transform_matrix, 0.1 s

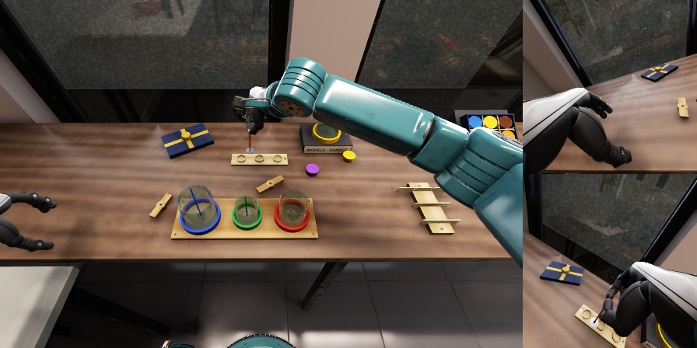R 580 30 1019, 5 34 -94, 99 9 9, 0, tips 18 37 106, 20 52 108, 6 44 63. L 350 426 964, 24 -27 -93, -90 -41 -11, 73, tips 15 -3 124, 21 -91 126, 4 -91 125. Base. Head 0 51. Camera 132 0 1393, 63 0 -78, 0 -100 0
right matrix: -0.119 0.992 0.051 0.580 0.936 0.094 0.340 0.030 0.332 0.088 -0.939 1.019; gripper: 0.000; thumb: 0.018 0.037 0.106; index: 0.020 0.052 0.108; middle: 0.006 0.044 0.063
left matrix: 0.356 -0.904 0.236 0.350 -0.872 -0.412 -0.266 0.426 0.337 -0.111 -0.935 0.964; gripper: 0.073; thumb: 0.015 -0.003 0.124; index: 0.021 -0.091 0.126; middle: 0.004 -0.091 0.125
base: 0.000 0.000 0.000
head: 0.000 0.892

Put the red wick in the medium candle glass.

right matrix: -0.189 0.982 0.016 0.533 0.926 0.173 0.334 -0.002 0.326 0.078 -0.942 1.024; thumb: 0.019 0.041 0.104; index: 0.020 0.049 0.106
left matrix: 0.356 -0.904 0.235 0.350 -0.872 -0.412 -0.265 0.426 0.337 -0.111 -0.935 0.964; gripper: 0.074; thumb: 0.015 -0.002 0.125; index: 0.021 -0.090 0.125
